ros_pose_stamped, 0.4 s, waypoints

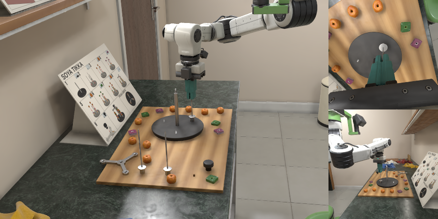R 672 35 957, 0 0 -100, -96 28 0, 3. Base. Camera 476 1346 1494, 20 -89 -41, -98 -20 -6
pose: {position: {x: 0.6719, y: 0.0352, z: 0.9569}, orientation: {x: 0.599, y: -0.800, z: 0.001, w: 0.001}}
gripper: {position: 0.0033}
base: {forward: 0.0000, left: 0.0000, turn_left: 0.000}

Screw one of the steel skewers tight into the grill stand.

pose: {position: {x: 0.6727, y: 0.0347, z: 0.9565}, orientation: {x: 0.578, y: -0.816, z: 0.000, w: 0.000}}
gripper: {position: 0.0183}
base: {forward: 0.0001, left: 0.0000, turn_left: 0.000}
